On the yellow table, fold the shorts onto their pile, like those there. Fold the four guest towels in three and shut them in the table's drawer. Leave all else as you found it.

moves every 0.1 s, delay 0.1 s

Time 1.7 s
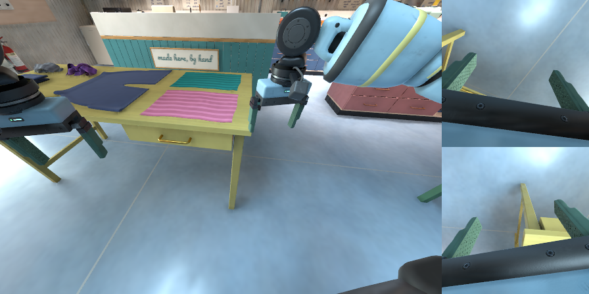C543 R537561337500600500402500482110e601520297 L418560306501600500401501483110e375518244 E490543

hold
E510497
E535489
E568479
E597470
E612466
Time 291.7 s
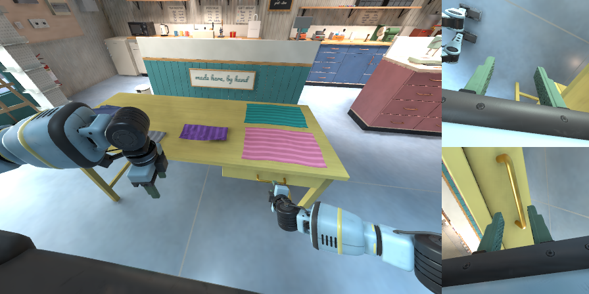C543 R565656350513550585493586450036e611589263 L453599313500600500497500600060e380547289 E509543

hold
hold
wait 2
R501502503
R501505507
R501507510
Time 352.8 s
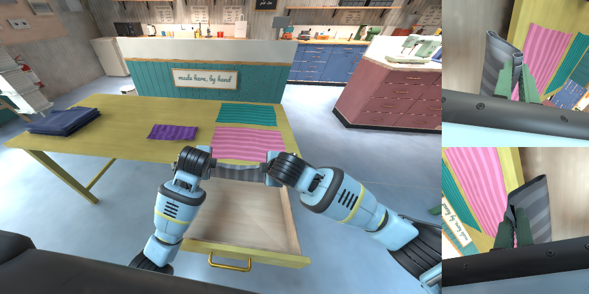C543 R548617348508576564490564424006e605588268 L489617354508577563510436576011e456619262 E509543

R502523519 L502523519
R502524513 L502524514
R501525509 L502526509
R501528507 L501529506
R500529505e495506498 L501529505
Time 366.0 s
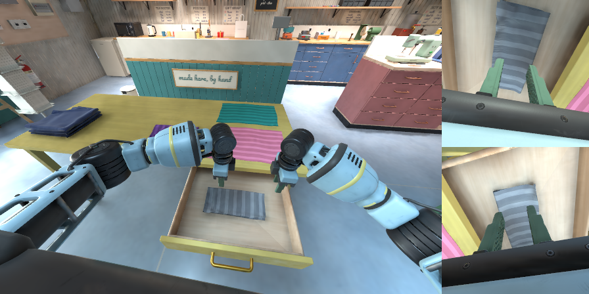C542 R556624329499600499487499401035e605582273 L501623336500600500513500599035e428568309 E509543

B501520500
B501522500
B501525501
B501528501
B501530501
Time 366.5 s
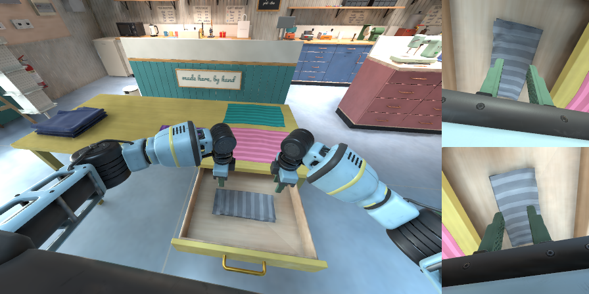C543 R556624329499600499487499401035e604582273 L501623336500600500513500599035e428568309 E508543

B502532501
B502534501
B502535501
B502537501
B502538501
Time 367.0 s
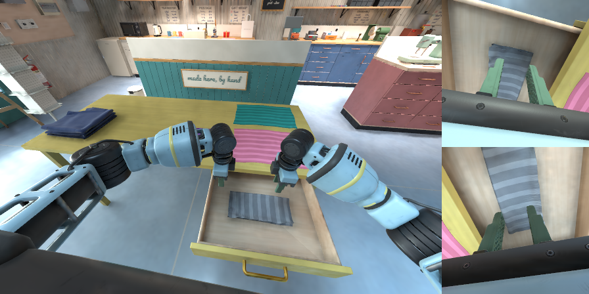C543 R556624329499600499487499401035e603582273 L501623336500600500513500599035e427568309 E509543

B501538501
B501538501
B502538501
B502538501
R500500501 B502537501
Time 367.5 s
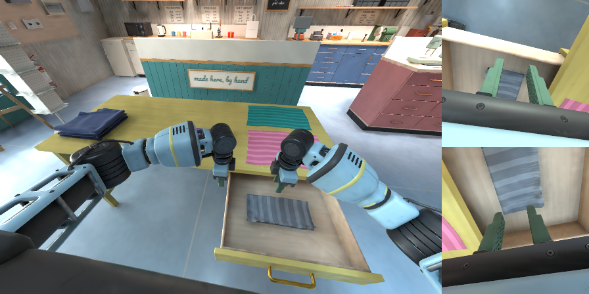C543 R556624329499600499487499401035e606582272 L501623336500600500513500599035e429568309 E509543

B502536501
B502535501
B501533501
B501532501
B502530501
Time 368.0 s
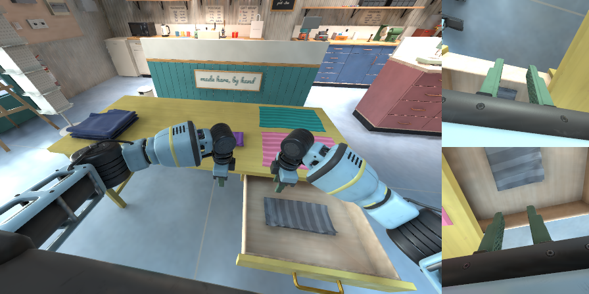C543 R556624329499600499487499401035e604582273 L501623336500600500513500599035e428568309 E509543

B502527501
B501524501
B501522501
B501519500
B501516500
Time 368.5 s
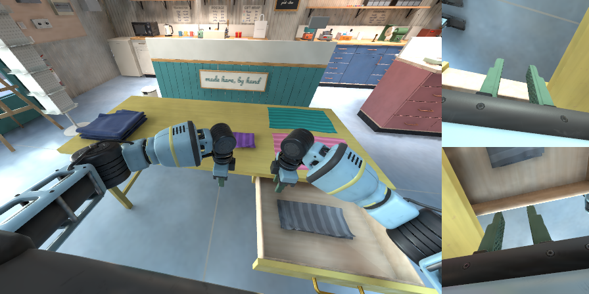C542 R556623329500600499487499401035e605582273 L501623336500600500513500599035e429568309 E509543

B500513500
B500510501
B500506501
hold
B505503499
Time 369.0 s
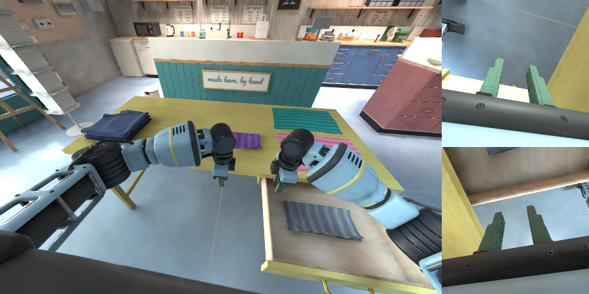C543 R556623329500600499487499401035e606582272 L501623336500600500513500599035e430568309 E509543

B513507499
B524514500
B534520500
B542525500
B548528500
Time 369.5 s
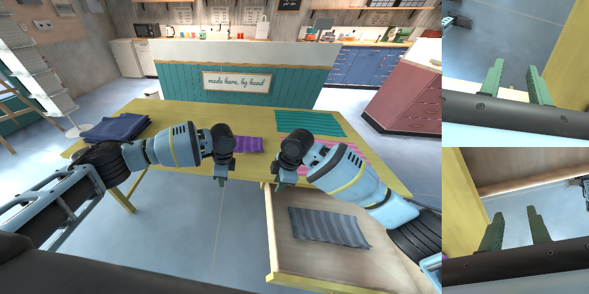C542 R556623329499600500487500401035e604582276 L501623336500600501513499599035e428568312 E509543

B553530500
B555531499
B555532499
B552530499
B547528500
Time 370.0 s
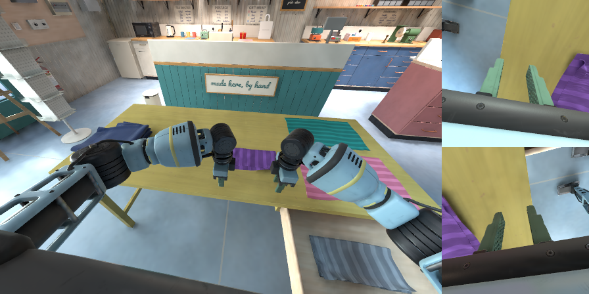C543 R556624329499600499487499401035e604582275 L501623336500600500513500599035e428568311 E509543

B541524500
B533519500
B524513500
L501499498500500500500 B514508500
hold
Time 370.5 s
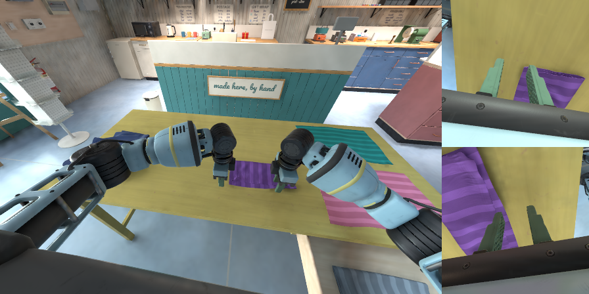C543 R556624329500600499487499401035e606582272 L501624336500600500513500599035e430568308 E509543

hold
hold
hold
hold
hold
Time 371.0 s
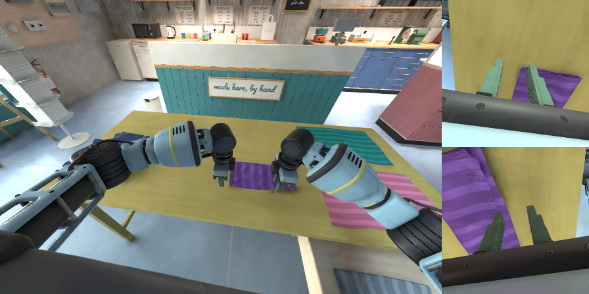C543 R556624329499600499487499401035e606582273 L501623336500600500513500599035e429568309 E509543

hold
R504500505 L505500504500500500487
R509501512 L510501510500500499500
R514503518 L515503516500501498500
R516504522500501500500 L518505519500501498500
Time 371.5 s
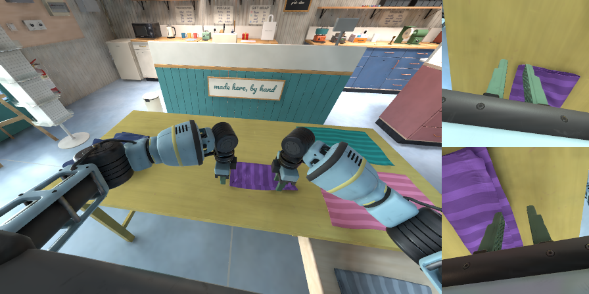C543 R558624333499600499487499401035e605581274 L504624339501600500513500599022e434568309 E509543

R517505523 L519506519500500498500
R517507522 L519507519500500498500
R517509521501501499500 L518509519500501498500
R516510521 L518511519500501498500
R516511520 L517512519500500498500
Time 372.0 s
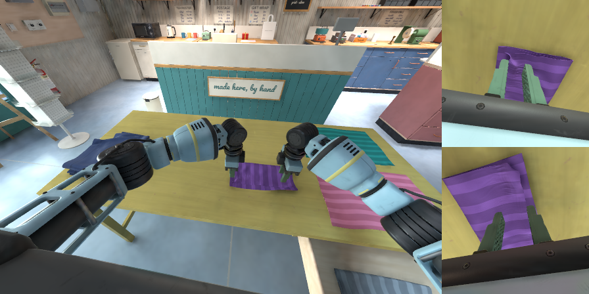C543 R568628345500600499486499401035e602578277 L514628350504600499514500599022e449569308 E509543

R515512519 L516512518500500498500
R514515518 L515515517
R512518515 L513519515
R508518508 L508518508
R502514503 L502514503
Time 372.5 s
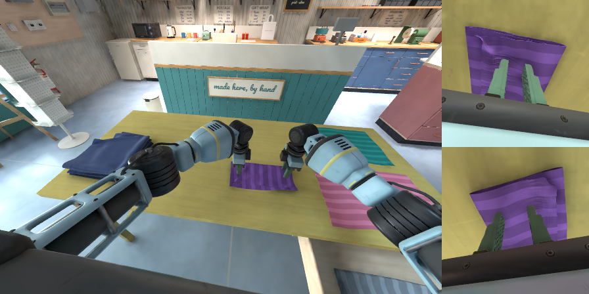C543 R575636354500600499486499401035e596578280 L522636359507600498514501599022e468569303 E509543

R499508500 L499508501
L500503500
R500500500
hold
hold
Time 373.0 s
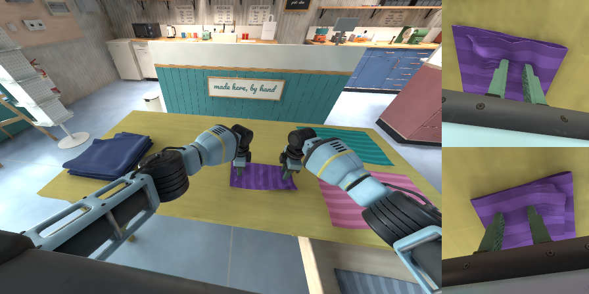C543 R575639354500600500486500401035e595578280 L522639359507600499514500599022e469569302 E509543

R500500500
hold
R500501500 L500501500
R500502500
L500501500
R500500500
hold
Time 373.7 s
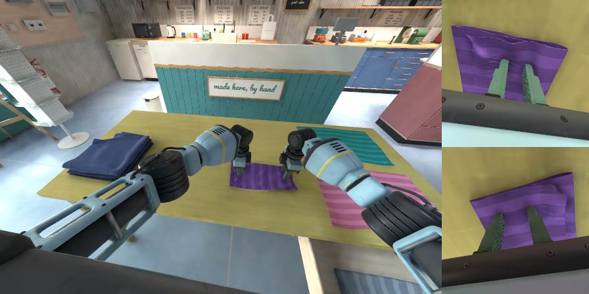C543 R575640354500600500486500401035e595579280 L522640359507600499514500599022e469569302 E509543

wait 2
R498500499 L498500499
R494501496 L495501497
R490502493 L490502494
R486502490 L485502491
R484503488 L482502489
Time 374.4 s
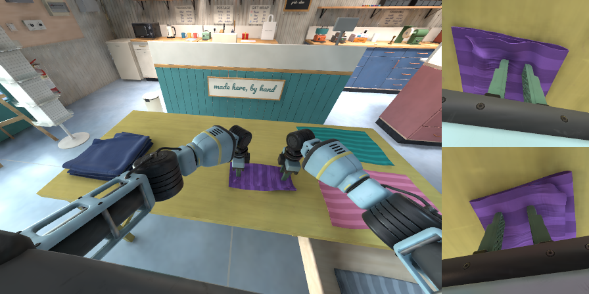C543 R572640352500600500486500401035e596580279 L519640357507600499514500599022e459572305 E509543

R482503487 L481502489
R482502487 L482503489
R482502487 L482503489
R482502488 L482503489
R482502488 L481503489
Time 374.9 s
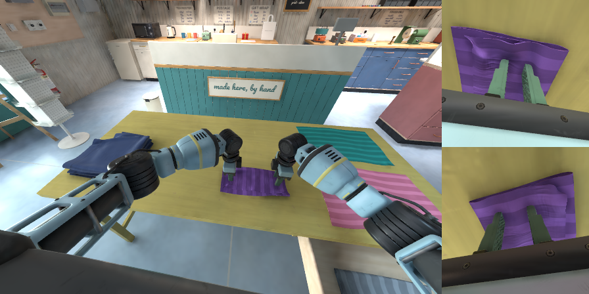C542 R563640346500600500485500401035e597584277 L510640351507600500514499599022e443576307 E509543

R482502487 L481503488
R482502487 L481503488
R482502488 L481503489
R481502488 L481503489
R481502487 L481503489
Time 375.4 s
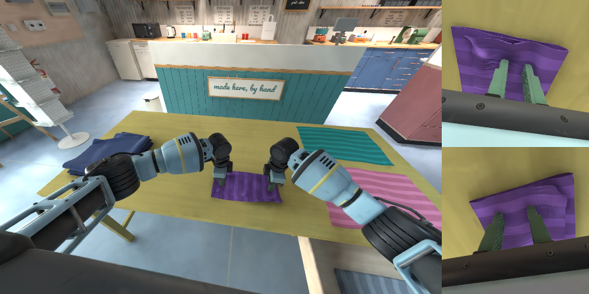C542 R553640339501600500485501401035e596587275 L500640345507600500514499599022e430577305 E509543

R482502487 L482503489
R482502487 L482503489
R482502488 L481503489
R482502488 L481503489
R482502487 L482503489
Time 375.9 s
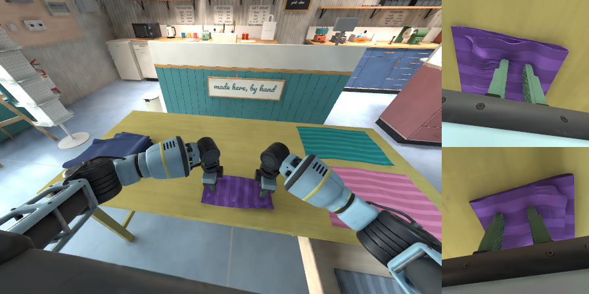C542 R544640332500600500485501401035e593590274 L491640339507600499514500599022e418578303 E509543

R484502489 L484503490
R487502491 L487503492500500500500
R491502494 L491503495
hold
hold
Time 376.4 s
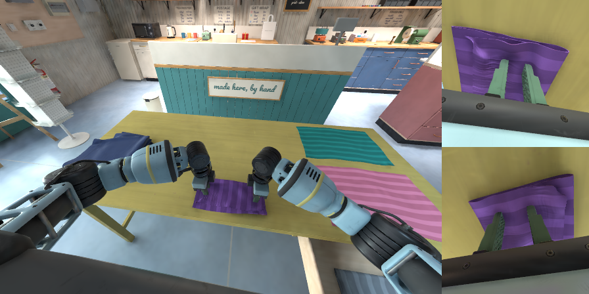C542 R537640328500600500486500401035e592592274 L484640335507600500514499599022e412579301 E509543

hold
R497502499 L497503500
R493502499 L492503499
R488502497 L487503497
R483502495 L482503495
